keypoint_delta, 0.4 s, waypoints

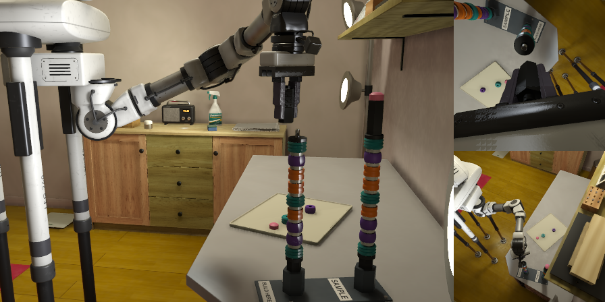R 120 108 879, -1 100 1, -80 -1 -60, 27. Base. Camera 499, 0 21 98, 100 1 0

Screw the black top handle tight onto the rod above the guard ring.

R505501493481500484523500515 B500500500
